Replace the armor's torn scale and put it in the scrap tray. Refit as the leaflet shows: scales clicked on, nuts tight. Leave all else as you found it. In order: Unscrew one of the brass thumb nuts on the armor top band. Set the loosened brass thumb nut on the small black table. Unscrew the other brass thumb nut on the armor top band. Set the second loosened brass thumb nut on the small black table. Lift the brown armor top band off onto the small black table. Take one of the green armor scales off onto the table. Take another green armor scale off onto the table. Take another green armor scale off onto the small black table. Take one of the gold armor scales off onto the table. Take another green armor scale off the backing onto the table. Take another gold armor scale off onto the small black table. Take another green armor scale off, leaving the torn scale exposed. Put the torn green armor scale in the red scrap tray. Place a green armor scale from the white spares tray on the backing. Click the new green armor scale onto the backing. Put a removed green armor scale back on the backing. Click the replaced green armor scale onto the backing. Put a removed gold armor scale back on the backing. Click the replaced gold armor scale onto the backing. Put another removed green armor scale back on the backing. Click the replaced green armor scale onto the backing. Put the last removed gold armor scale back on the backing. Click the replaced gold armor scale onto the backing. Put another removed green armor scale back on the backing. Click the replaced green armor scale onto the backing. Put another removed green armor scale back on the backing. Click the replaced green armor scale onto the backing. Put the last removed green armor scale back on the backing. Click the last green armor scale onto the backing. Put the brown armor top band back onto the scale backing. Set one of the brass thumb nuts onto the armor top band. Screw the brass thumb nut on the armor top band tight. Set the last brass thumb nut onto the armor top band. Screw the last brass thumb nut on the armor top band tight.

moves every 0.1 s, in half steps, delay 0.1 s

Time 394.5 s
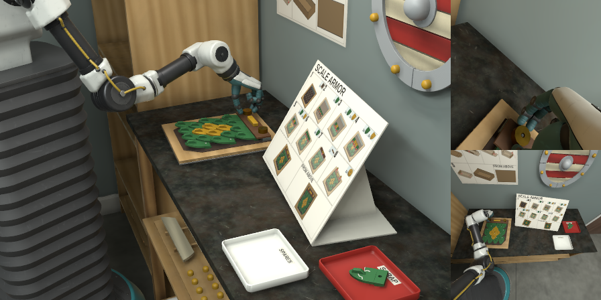C526 R506675678500600499582500558023t515528624i524566625m506566626r490540566l478539560e420636622

Rt500499500i500495500m500499499
R496498502t499502500i500499500m500498499
R496498502500504502500t500507498i500499499m500496498r500500498l501500498
R496498500t500510498i499499499m500495499r500500497
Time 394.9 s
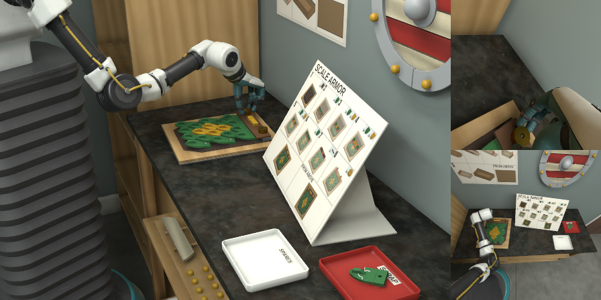C526 R506674679501600500570499572022t515527625i524564626m506565625r490540566l478539560e422635620

R498496500500508500500i499498499l501500497
R498496500500540500500t501509498i499497499m500494498r500500497l501500497
R498498500500578500500r500500497
R498498500500604500500t501510497i500496499l500500498
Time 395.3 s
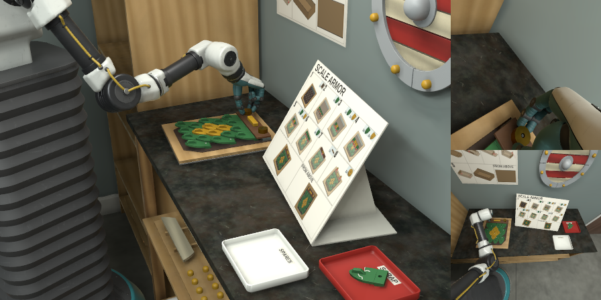C526 R506675679500600500577500563020t515529624i523564625m506565626r490540563l479539557e420636621

R498498500500610500500t501511497m500493498r500500497l500500498
R496498500498612500500i499495499l500500498
R498498500498610500500m499492497r500500497l500501498
R498498500498612500500t503511497i499496499l500501498
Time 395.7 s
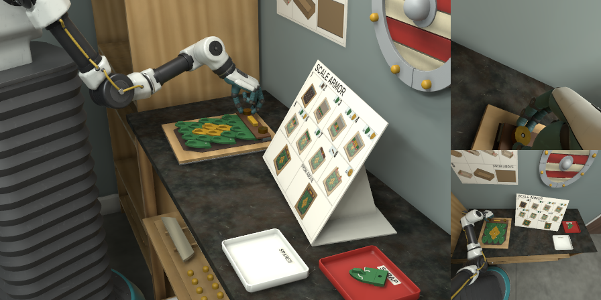C526 R506675679500600501600500495020t514529624i524563625m507565626r491540559l479539554e414638637

R496498498498610500500t505511497r499501498
R496494502498576500500
R498494502498534500500t508511497i499494498m500495498l500501499
Rr500501499
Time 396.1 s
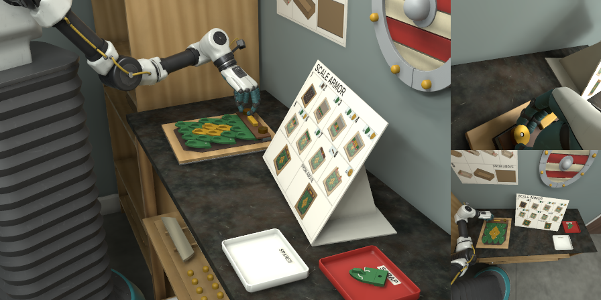C526 R506675678500600500571500430019t511530624i524564625m506563625r490541557l479540552e419630653

R498494502500502500500
Rt510511497r500502499l500501499
hold
R500496502500514500500t511515496i498492497m500492497
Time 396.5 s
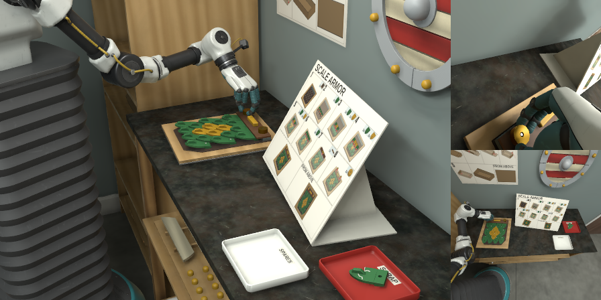C526 R506675678500600500570500429018t511530623i524564625m506563625r490542556l478541551e419630654

R500496502500550500500t511518495i498490497m500491497
R500496502500574500500
R500494502500554500500t512518495
R500494502500524500500
